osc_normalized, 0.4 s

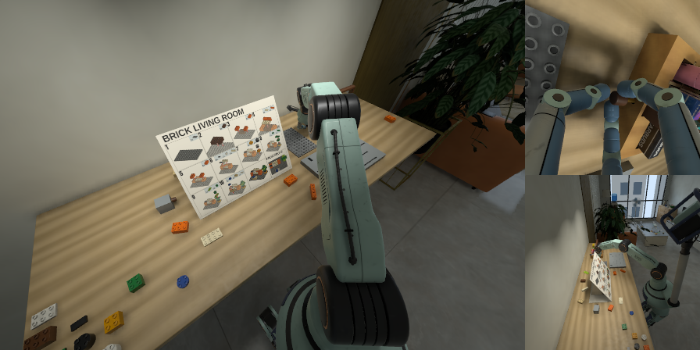R 570 -518 971, 24 -44 -86, -16 -90 41, 12, tips 0 -12 145, 14 7 145, -14 6 145. Base. Head -36 49. Camera 35 164 1529, 53 -39 -75, -59 -80 0

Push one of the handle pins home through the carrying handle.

[-0.005, -0.052, 0.001, 0.000, 0.000, 0.000, 1.00, 0.000, 0.000, 0.000, 0.000, 0.000, 0.000, 0.000, 0.000, 0.000, 0.000, 0.000, 0.000, 0.000, 0.000]
